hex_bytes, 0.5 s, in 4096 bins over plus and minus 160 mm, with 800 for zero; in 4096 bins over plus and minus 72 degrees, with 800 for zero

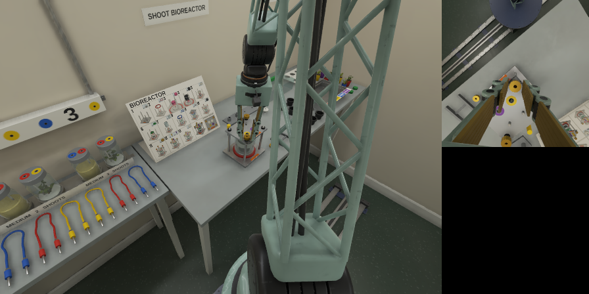R 111 551 648, 0 100 0, -100 0 7, 33. Base. Camera 738, 0 69 72, 100 0 0

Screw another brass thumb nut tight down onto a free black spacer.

80080080080580232DCF4800800800
